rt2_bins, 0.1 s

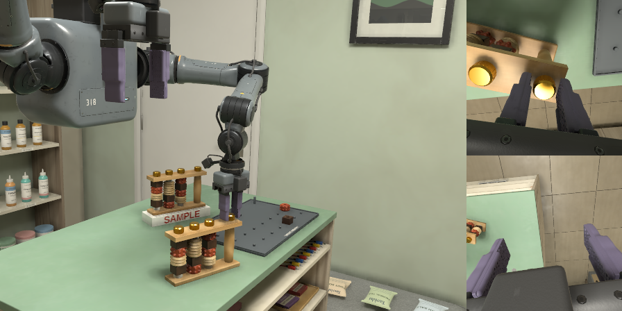R 511 -428 515, 0 0 -100, 0 -100 0, 94. L 421 100 151, 0 0 -100, 38 92 0, 33. Base. Camera 926 -977 563, -41 89 -20, 90 43 4

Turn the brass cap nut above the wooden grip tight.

0 128 128 128 128 128 128 0 128 128 128 128 128 128 247 128 128 128
